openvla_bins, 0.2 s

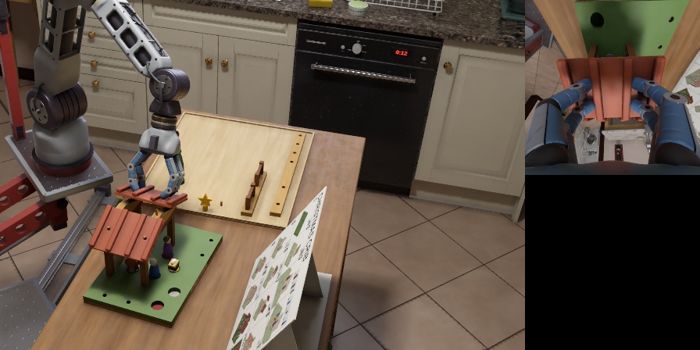R -260 33 1770, -18 96 20, 95 22 -22, 54, tips 18 -36 147, 18 34 146, -18 34 146, -18 -36 146. Base. Camera 1253, 5 -81 -58

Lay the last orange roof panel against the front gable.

127 129 128 128 128 128 80 128 128 128 128 128 128 128 128 128 128 128 128 128 128 128
